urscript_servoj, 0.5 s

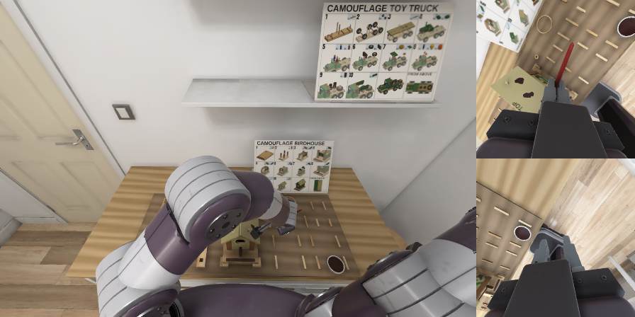R joints 66 20 30 99 0 32 -19, 208 -530 204, 0 0 -100, -74 -68 0, 30. L joints -55 20 16 110 -51 18 32, 355 -140 260, 41 -15 -90, -87 -37 -33, 7. Torso joints 789. Base. Camera 23 -2 870, 73 1 -69, 2 -100 0
servoj([1.1587, 0.3415, 0.5166, 1.7208, -0.0046, 0.5614, -0.3256]) # right
rq_move(174) # right
servoj([-0.9625, 0.3553, 0.2849, 1.9148, -0.8883, 0.3214, 0.5621]) # left
rq_move(237) # left
set_torso([0.789])
set_base([0.000, 0.000, 0.0000])

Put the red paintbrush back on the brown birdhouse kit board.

servoj([-0.9583, 0.3433, 0.2791, 1.9251, -0.8705, 0.3192, 0.5604]) # left
rq_move(254) # left
set_base([0.000, 0.000, -0.0001])
